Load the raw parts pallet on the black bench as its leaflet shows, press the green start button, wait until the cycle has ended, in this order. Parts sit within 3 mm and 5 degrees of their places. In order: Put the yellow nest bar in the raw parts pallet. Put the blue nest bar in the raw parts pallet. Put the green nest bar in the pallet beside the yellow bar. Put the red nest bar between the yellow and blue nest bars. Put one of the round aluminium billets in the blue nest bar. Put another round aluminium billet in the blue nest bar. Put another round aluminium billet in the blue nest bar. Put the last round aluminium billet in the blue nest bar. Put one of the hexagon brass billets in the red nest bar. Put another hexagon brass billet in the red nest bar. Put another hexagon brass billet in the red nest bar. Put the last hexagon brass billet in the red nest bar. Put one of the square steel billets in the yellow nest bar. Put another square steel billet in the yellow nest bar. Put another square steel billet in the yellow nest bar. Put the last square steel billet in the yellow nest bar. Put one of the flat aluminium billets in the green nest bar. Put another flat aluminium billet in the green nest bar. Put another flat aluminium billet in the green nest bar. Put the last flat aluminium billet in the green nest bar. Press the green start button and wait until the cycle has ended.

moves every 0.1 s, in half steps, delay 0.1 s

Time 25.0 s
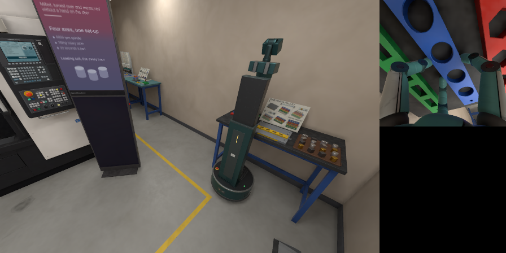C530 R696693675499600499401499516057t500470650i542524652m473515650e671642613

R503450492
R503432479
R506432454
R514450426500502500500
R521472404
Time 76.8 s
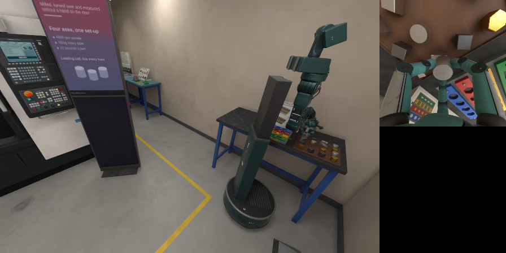C530 R785674530501600499405501530034t500475652i522513651m479512651e717635495

R462498602503472501500
R458500599501472502500
R453500598500472500500
R448502591502472499500
R450504579503474501500
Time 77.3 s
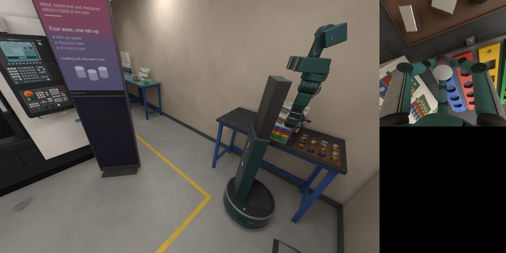C530 R774674557501600499400501504034t500475652i522513651m479512651e718633506

R456510565501480502500
R469514545501486502500
R480518526502490499500
R492512511
R497504504
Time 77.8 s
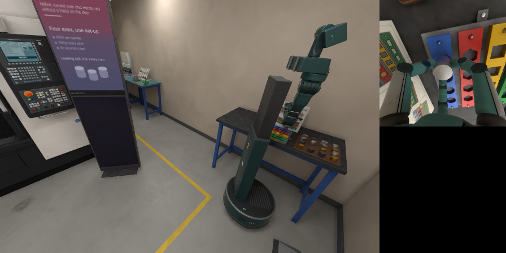C530 R765677570501600499401501489034t500475652i522513651m479512651e716631511

hold
hold
R499500498
R499504498i483488491
R500508500498500501500i483488491
R500510500i483488491
